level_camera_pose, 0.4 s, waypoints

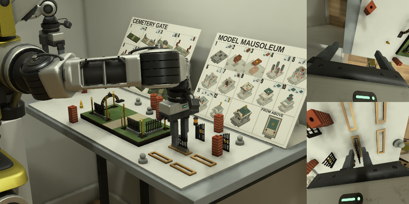R 57 572 1295, 0 100 0, -78 0 -63, 24. L -390 467 1804, 0 100 0, 63 0 -78, 110. Base. Camera 618, -1 33 94, 100 3 0
R514643574500600500422500437024 L403617701500600500563500422110 B500500500

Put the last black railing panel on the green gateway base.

R514643574500600500422500437000
